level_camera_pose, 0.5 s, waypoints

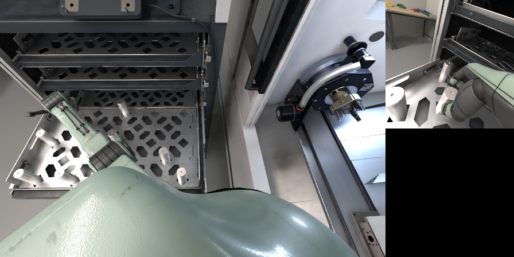R -599 696 504, -25 96 -10, -34 0 94, 30, tips 20 33 148, 31 81 150, 8 82 150, -13 49 72. Base. Head 45 57. Camera 811, 0 84 54, 100 0 0
R350674376475596490466500594030t500500500i500500500m500500500r500500500 B500500500 E500500

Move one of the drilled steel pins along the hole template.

R350666376475596491465500594015t502522494i499490498m500487496r500503495 E499500
